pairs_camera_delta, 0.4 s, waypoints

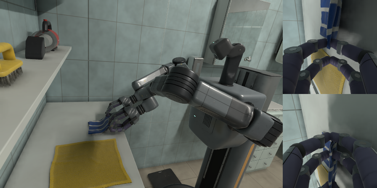R -221 136 1098, -85 51 -10, 42 79 44, 0, tips 22 -5 177, 22 7 177, -22 11 176, -22 -9 177. L -173 191 961, -86 50 -7, 41 77 49, 0, tips 22 7 175, 22 -11 175, -22 -5 177, -22 7 177. Camera 1445, 11 -93 -35

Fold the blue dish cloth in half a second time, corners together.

R: position x=+0 y=+0 z=+0 thumb thumb_x=+0 thumb_y=+28 thumb_z=-16 index index_x=+0 index_y=-39 index_z=-25 middle middle_x=+0 middle_y=-37 middle_z=-22 ring ring_x=+0 ring_y=+38 ring_z=-23 | L: position x=+2 y=+0 z=+0 thumb thumb_x=+0 thumb_y=-22 thumb_z=-12 index index_x=+0 index_y=+34 index_z=-20 middle middle_x=+0 middle_y=+38 middle_z=-25 ring ring_x=+0 ring_y=-38 ring_z=-24
